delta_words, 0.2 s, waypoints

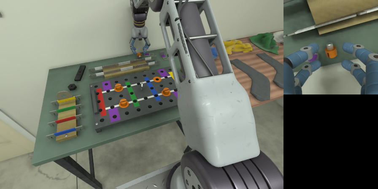R -13 422 765, -1 100 9, -100 0 -9, 41, tips 19 -28 147, 18 29 147, -18 29 146, -18 -28 147. Camera 461, 0 73 68, 100 0 0

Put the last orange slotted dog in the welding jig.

R left 1 down 17 away 3 tipnear 1 tipleft 5 open 1t500500500i500501500m500500500r500500500
